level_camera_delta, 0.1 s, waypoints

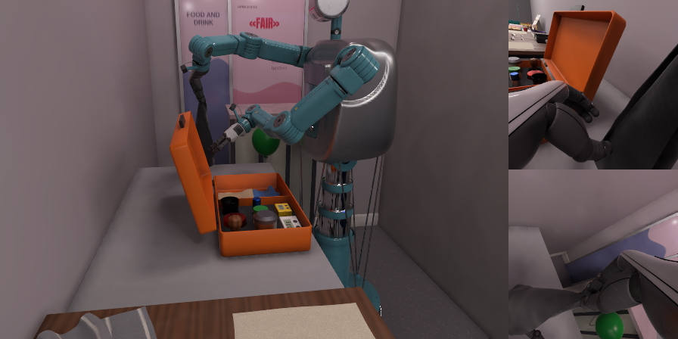R -207 202 1490, 21 97 12, -50 0 87, 0, tips 16 39 126, 21 51 126, 4 48 126. L -161 385 1439, -76 64 5, 7 0 100, 44, tips 15 -17 124, 21 -76 126, 4 -76 125. Base. Camera 1340, 0 31 95, 100 0 0

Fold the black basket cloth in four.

R500500500t501515495i499491497m500495497 L489503494500500500499t500500500i500500500m500500500 B500499500
